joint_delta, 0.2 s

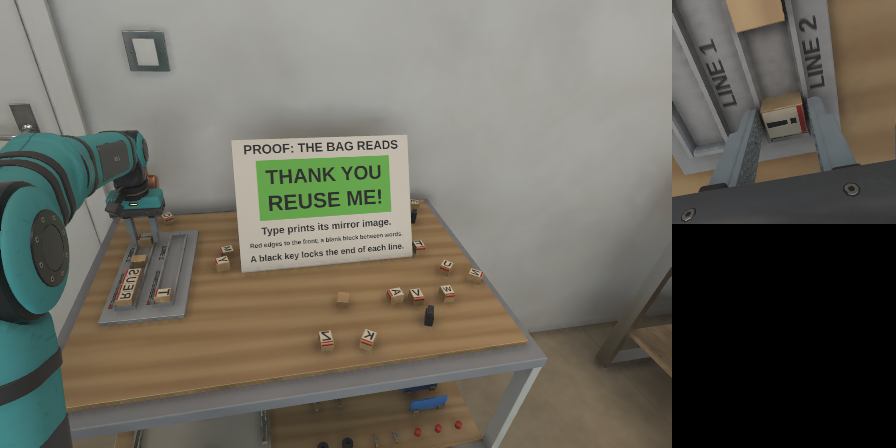R joints -9 23 86 0 71 4, 861 133 46, 0 1 -100, -10 100 1, 37. Camera 47 -225 631, 82 -11 -56, -9 -99 5

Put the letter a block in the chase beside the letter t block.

R500498497500505500507
